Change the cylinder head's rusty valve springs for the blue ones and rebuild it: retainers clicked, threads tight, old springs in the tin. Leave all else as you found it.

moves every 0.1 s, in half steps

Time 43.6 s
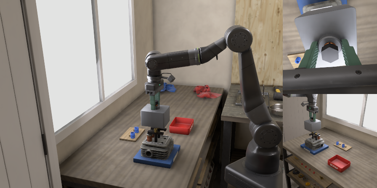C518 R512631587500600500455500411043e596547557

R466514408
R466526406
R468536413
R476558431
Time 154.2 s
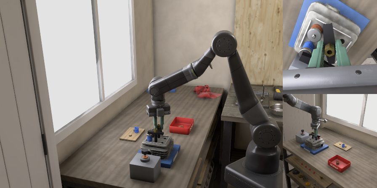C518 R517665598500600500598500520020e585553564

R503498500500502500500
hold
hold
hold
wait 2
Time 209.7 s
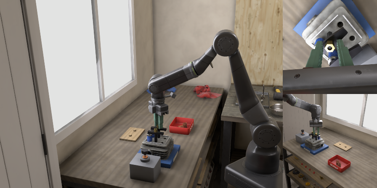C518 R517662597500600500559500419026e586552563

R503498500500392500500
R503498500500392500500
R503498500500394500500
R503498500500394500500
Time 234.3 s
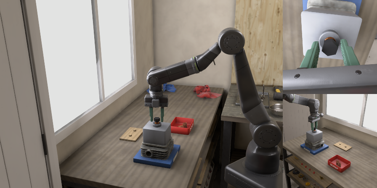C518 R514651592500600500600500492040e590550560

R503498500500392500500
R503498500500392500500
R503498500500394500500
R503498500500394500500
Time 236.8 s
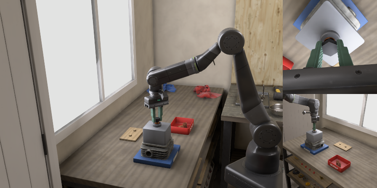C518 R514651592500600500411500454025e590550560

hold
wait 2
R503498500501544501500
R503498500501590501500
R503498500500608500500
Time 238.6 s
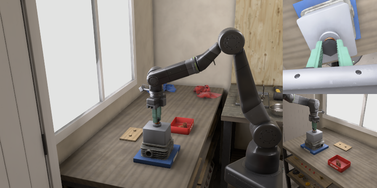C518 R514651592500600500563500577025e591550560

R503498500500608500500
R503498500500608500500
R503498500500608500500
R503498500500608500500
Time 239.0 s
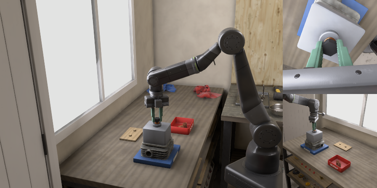C518 R514651592500600500600500508025e591550560

R503498500500608500500
R503498500500608500500
R503498500500608500500
R503498500500606500500
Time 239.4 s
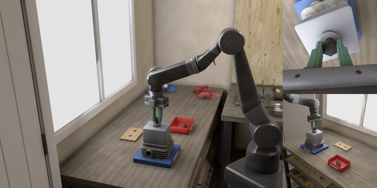C518 R514651592500600500574500433025e591550560

R503498500500606500500
R503498500500608500500
R503498500499600501515
R503498500499564501500
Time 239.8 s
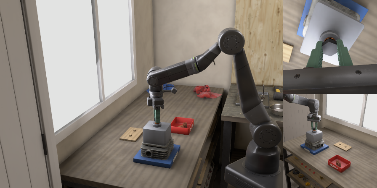C518 R514651592500600500506500400025e591550560

hold
hold
R503498500500500500500
hold
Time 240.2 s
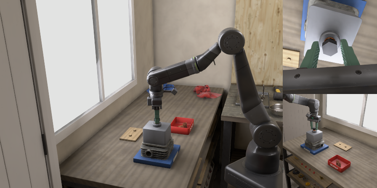C518 R514651592500600500495500400040e591550560

R503498500500492500500
R503498500500454500500
R501498501500416500500
R501500501500396500500
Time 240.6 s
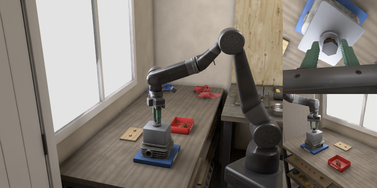C518 R514651592500600500528500404040e590550560

R503500500500392500500
R503498500500392500500
R503498500500394500500
R503498500500394500500
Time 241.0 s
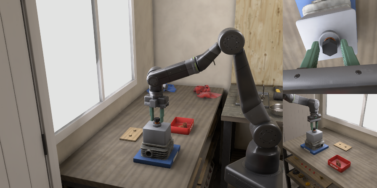C518 R514651592500600500593500462040e590550560

R503498500500392500500
R503498500500392500500
R503498500500392500500
R503498500500392500500
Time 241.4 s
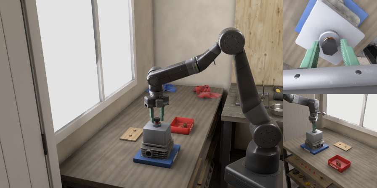C518 R514651592500600500595500532040e591550560

R503500500500392500500
R503500500500394500500
R501498501500394500500
R501498501500392500500
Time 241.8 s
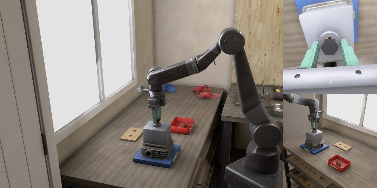C518 R514651592500600500534500594040e591550560

R503498500500392500500
R503498500500392500500
R503498500500392500500
R503500500500394500500
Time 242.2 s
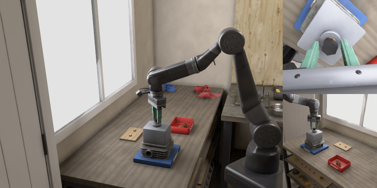C518 R514651592500600500455500589040e591550560

R503500500500394500500
R503498500500392500500
R503498500500392500500
R501498499501392501500
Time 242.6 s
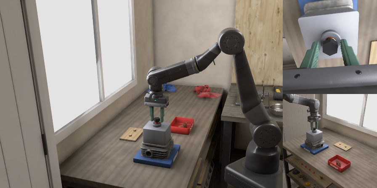C518 R514651592500600500408500539040e590550560

R501498499501392501500
R503498500500394500500
R503498503500400500500
R501500501500438500500
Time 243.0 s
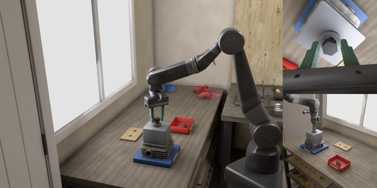C518 R514651592500600500410500457040e590550560

R503500500500478500500
hold
R503498500500500500460
hold
hold
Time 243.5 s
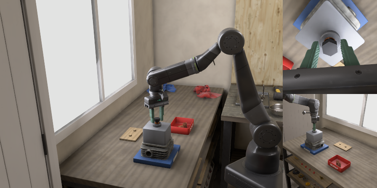C518 R514651592500600500411500454030e590550560

hold
hold
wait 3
R503498500500544500500
R503498500500590500500
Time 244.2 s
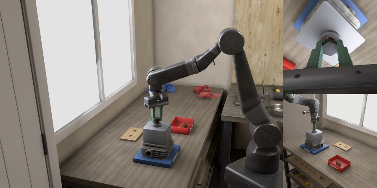C518 R514651592500600500406500465025e590550560

R503498500500606500500
R503498500501606501500
R503498500501608501500
R503498500500608500500
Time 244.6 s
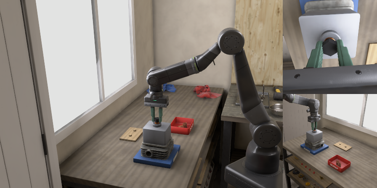C518 R514651592500600500410500543025e590550560

R503498500500608500500
R503498500501608501500
R503498500500608500500
R503498500500608500500
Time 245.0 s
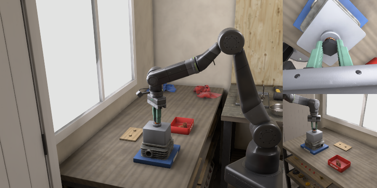C518 R514651592500600500469500595025e590550560

R503498500500606500500
R503498500500606500500
R503498500500608500500
R503498500500608500500
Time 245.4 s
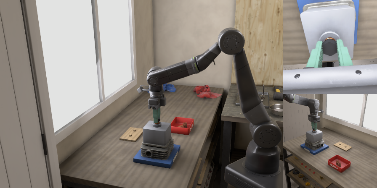C518 R514651592500600500547500588025e590550560

R503498500500608500500
R503498500500608500500
R503498500500608500500
R503498500500608500500
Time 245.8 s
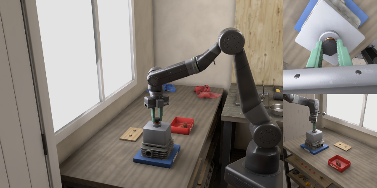C518 R514651592500600500593500537025e591550560

R503498500500608500500
R503498500500606500500
R503498500500606500500
R503498500500608500500
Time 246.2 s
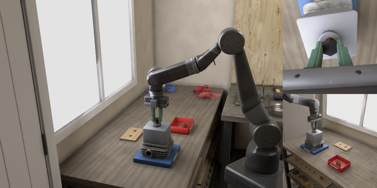C518 R514651592500600500587500450025e591550560

R503498500500608500500
R503498500500608500500
R503498500500608500500
R503498500500600500515
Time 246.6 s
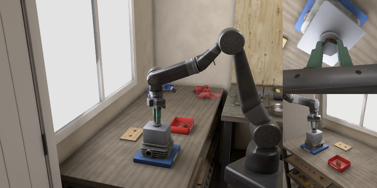C518 R514651592500600500523500403025e590550560

R503498500500562500500
R503498500500522500500
hold
hold
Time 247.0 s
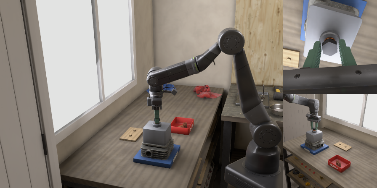C518 R514651592500600500496500400040e590550560

R503498500499500501500
R503498500499494501500
R503498500500456500500
R503500500500414500500
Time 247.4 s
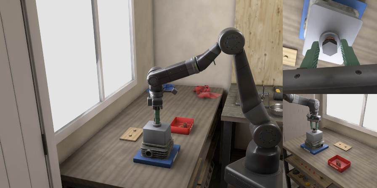C518 R514651592500600500509500400040e591550560

R503500500500396500500
R501498501500394500500
R503498500500392500500
R503498500500392500500
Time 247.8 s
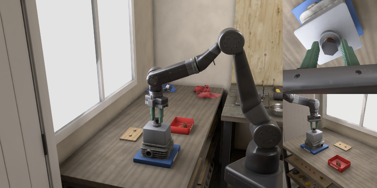C518 R514651592500600500577500437040e590550560

R503498500500392500500
R503498500500392500500
R503500500500394500500
R501500501500394500500
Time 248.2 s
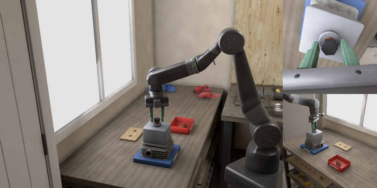C518 R514651592500600500599500512040e590550560

R501498501500392500500
R503498500500392500500
R503498500500392500500
R503498500500392500500
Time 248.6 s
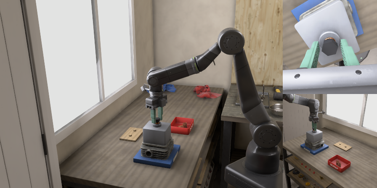C518 R514651592500600500560500580040e590550560

R503498500500394500500
R503498500500394500500
R503500500500392500500
R503500500500392500500
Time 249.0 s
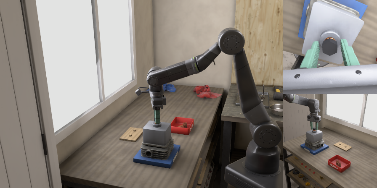C518 R514651592500600500494500600040e590550560

R503498500500392500500
R503498500500392500500
R503498500500394500500
R501498501500394500500
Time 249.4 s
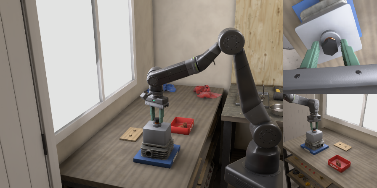C518 R514651592500600500418500557040e590550560

R501498501500392500500
R503500500500392500500
R503500500500392500500
R503498500500400500500
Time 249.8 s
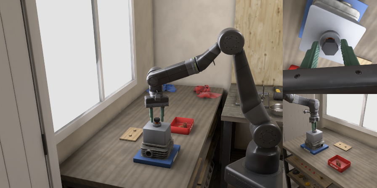C518 R514651592500600500402500480040e590550560

R503498500499438501500
R503498500499478501500
hold
R503498500500500500460
hold
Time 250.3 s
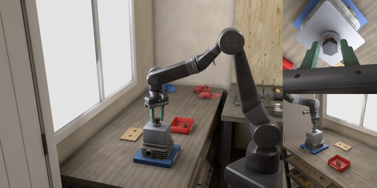C518 R514651592500600500411500454040e590550560

hold
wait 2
R503498500
hold
hold
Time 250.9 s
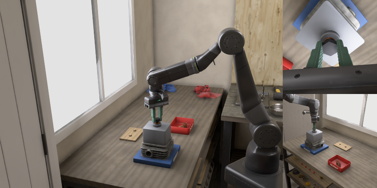C518 R514651592500600500411500454025e590550560

R503498500500544500500
R503498500500590500500
R503498500500606500500
R503498500500608500500
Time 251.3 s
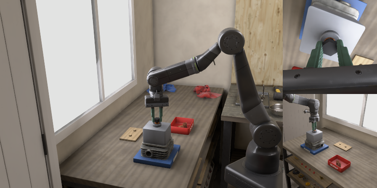C518 R514651592500600500400500504025e591550560

R503498500500608500500
R503498500500608500500
R503498500500608500500
R503498500500606500500
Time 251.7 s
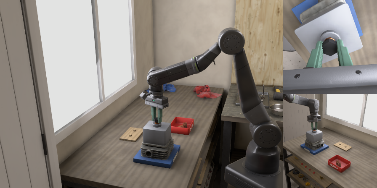C518 R514651592500600500434500575025e591550560

R503498500500606500500
R503498500500608500500
R503498500500608500500
R503498500500608500500
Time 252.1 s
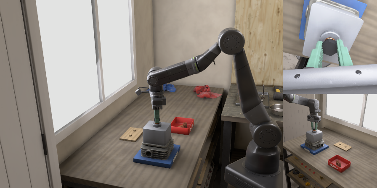C518 R514651592500600500498500600025e591550560

R503498500500608500500
R503498500500608500500
R503498500500608500500
R503498500500608500500
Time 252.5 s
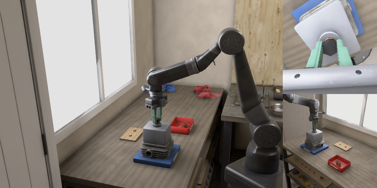C518 R514651592500600500578500563025e590550560

R503498500500606500500
R503498500499606501500
R503498500499608501500
R503498500500608500500
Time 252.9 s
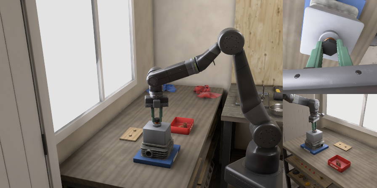C518 R514651592500600500599500488025e590550560

R503498500500608500500
R503498500499608501500
R503498500500608500500
R503498500500608500500
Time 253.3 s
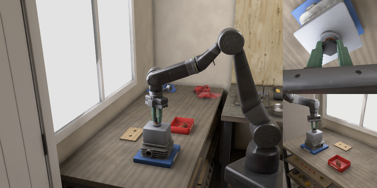C518 R514651592500600500560500420025e590550560

R503498500500608500500
R503498500500600500515
R503498500500562500500
R503498500501522501500
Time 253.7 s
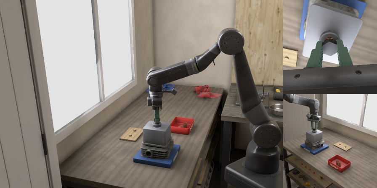C518 R514651592500600500497500400025e590550560

hold
R503498500500500500500
hold
R503500500500492500500
